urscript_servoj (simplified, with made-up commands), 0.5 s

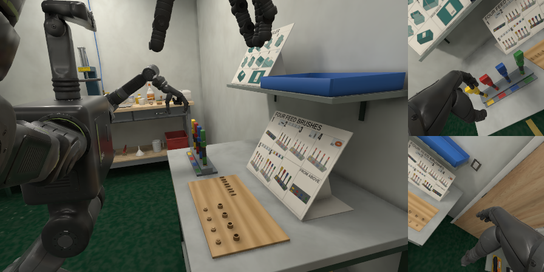R joints 153 72 -84 93 -82 115 -156, 323 -422 498, 0 0 -100, 100 -1 0, 96, tips 15 -12 123, 21 106 124, 4 106 125, -13 107 122, -28 104 102. L joints 114 99 -78 121 89 -84 23, 353 440 273, 0 0 -100, -100 -1 0, 60, tips 15 -9 124, 23 -84 125, 7 -84 125, -9 -40 66, -22 -39 59. Torso joints 252. Base. Camera 255 -701 462, 19 94 -28, 97 -22 -7
right: servoj([2.6626, 1.2551, -1.4688, 1.6312, -1.4246, 2.0154, -2.7224])
right: rq_move(0)
right: set_thumb([0.015, -0.012, 0.123])
right: set_index([0.021, 0.106, 0.124])
right: set_middle([0.004, 0.106, 0.125])
right: set_ring([-0.013, 0.107, 0.122])
right: set_little([-0.028, 0.104, 0.102])
left: servoj([1.9835, 1.7236, -1.3634, 2.1097, 1.5555, -1.4671, 0.3990])
left: rq_move(96)
left: set_thumb([0.015, -0.009, 0.124])
left: set_index([0.023, -0.084, 0.125])
left: set_middle([0.007, -0.084, 0.125])
left: set_ring([-0.009, -0.040, 0.066])
left: set_little([-0.022, -0.039, 0.059])
set_torso([0.252])
set_base([0.000, 0.000, 0.0000])

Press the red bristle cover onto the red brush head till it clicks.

halt
